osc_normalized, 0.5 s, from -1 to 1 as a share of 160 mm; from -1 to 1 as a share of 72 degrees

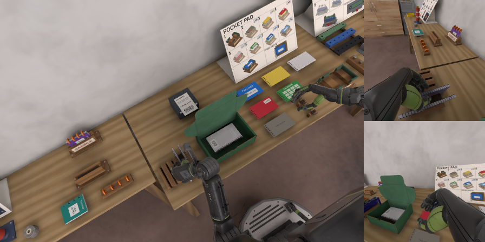R 447 -223 202, 18 74 -65, 97 0 26, 25, tips 15 27 125, 21 67 125, 4 67 125, -12 68 122, -28 69 109. L 526 305 95, 59 -17 -79, 0 -98 20, 15, tips 15 -32 124, 21 -62 126, 4 -61 125, -12 -62 121, -27 -64 109. Base. Camera 187 324 1070, 46 -12 -88, -49 -86 -15

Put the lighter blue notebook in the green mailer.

[0.000, 0.000, 0.000, 0.000, 0.000, 0.000, 0.48, 0.000, 0.000, 0.000, 0.000, 0.000, 0.000, 0.000, 0.000, 0.000, 0.000, 0.000, 0.000, 0.000, 0.000, 0.000, 0.007, -0.001, -0.058, 0.000, 0.000, 0.000, 0.72, 0.000, -0.016, 0.000, 0.000, 0.019, -0.003, 0.000, 0.009, -0.001, 0.000, 0.013, 0.000, 0.000, 0.016, 0.000, 0.000, 0.000, 0.000]
